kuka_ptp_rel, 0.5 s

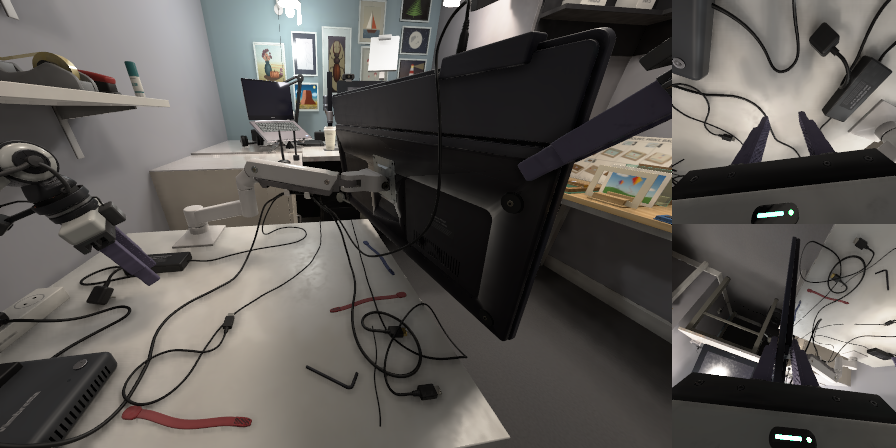R joints 4 136 38 113 124 -56 19, 459 -201 351, 72 20 -66, -42 89 -18, 24. L joints 131 72 -124 80 -70 81 143, 510 472 93, 27 -19 -94, 67 74 4, 54. Torso joints 132. Base. Head 7 26. Camera 162 11 402, 89 11 -44, 12 -99 0

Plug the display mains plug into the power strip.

R: GRIP(0.0)
L: PTP_REL {A1 0.00, A2 1.48, A3 -1.37, A4 -11.13, A5 -7.49, A6 4.80, A7 20.56}
